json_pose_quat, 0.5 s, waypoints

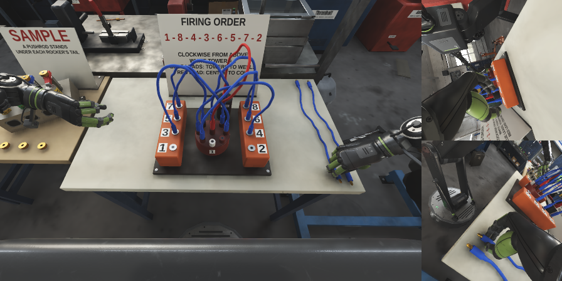R 319 -422 877, 1 0 -100, -11 99 0, 9, tips 15 31 124, 24 56 125, 6 55 125, -10 40 63, -21 40 57. L 472 339 1001, 55 -67 -50, 77 64 0, 40, tips 15 -19 125, 24 -74 125, 6 -74 126, -10 -40 66, -22 -40 59. Base. Head 0 57. Camera 92 0 1428, 54 0 -84, 0 -100 0
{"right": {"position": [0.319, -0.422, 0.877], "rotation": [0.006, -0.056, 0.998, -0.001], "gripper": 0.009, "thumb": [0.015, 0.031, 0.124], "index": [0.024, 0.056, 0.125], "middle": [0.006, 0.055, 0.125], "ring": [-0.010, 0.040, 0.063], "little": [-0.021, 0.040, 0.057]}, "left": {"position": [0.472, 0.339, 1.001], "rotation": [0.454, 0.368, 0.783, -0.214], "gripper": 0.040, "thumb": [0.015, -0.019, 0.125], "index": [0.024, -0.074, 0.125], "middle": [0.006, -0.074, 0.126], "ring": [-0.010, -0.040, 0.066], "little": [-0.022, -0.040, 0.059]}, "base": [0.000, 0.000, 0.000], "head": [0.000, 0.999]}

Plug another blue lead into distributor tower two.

{"right": {"position": [0.303, -0.422, 0.879], "rotation": [0.005, -0.043, 0.999, -0.001], "gripper": 0.000, "thumb": [0.016, 0.042, 0.121], "index": [0.023, 0.051, 0.123], "middle": [0.006, 0.050, 0.122], "ring": [-0.010, 0.041, 0.058], "little": [-0.021, 0.040, 0.053]}, "left": {"position": [0.472, 0.340, 1.001], "rotation": [0.453, 0.368, 0.783, -0.215], "gripper": 0.041, "index": [0.024, -0.075, 0.125]}, "base": [-0.001, 0.000, 0.000]}
